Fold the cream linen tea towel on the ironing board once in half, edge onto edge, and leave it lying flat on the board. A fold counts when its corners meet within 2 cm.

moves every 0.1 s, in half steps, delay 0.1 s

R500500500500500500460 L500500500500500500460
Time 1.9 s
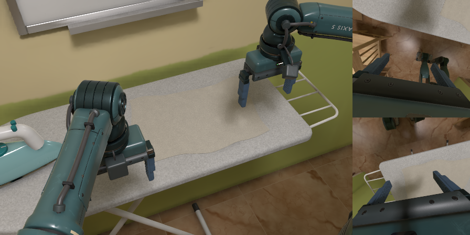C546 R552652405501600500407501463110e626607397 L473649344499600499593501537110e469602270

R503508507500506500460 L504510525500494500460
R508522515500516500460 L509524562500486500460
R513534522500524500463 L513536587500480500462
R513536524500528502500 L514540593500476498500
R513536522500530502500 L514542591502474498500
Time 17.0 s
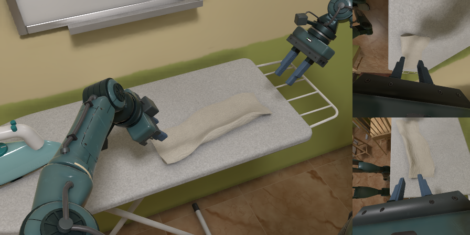C546 R570663434444577469452500588034e658629403 L489661390539584538453483586034e466605295

hold
hold
hold
hold
hold
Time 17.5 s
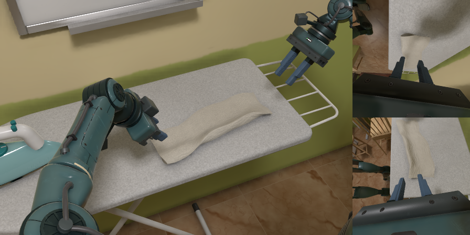C546 R570663434444577469452500588034e658629403 L489661390539584538453483586034e466605295

hold
hold
hold
hold
hold
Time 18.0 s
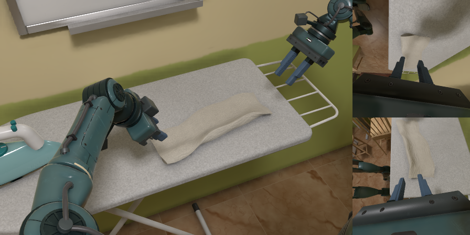C546 R570663434444577469452500588034e658629403 L489661390539584538453483586034e466605295

done
